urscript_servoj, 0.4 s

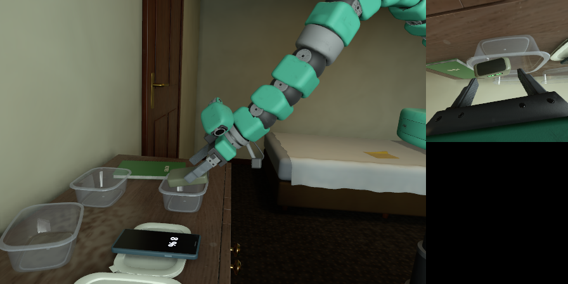R joints -10 22 -10 21 64 -7 -41, 766 162 83, 72 -11 -69, -1 99 -16, 86. Torso joints 422. Camera 686 873 310, 5 -97 -22, -100 -6 6
servoj([-0.1742, 0.3786, -0.1831, 0.3743, 1.1138, -0.1281, -0.7193])
rq_move(56)
set_torso([0.422])

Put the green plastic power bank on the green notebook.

servoj([-0.1525, 0.3975, -0.1787, 0.3566, 1.0896, -0.1274, -0.7289])
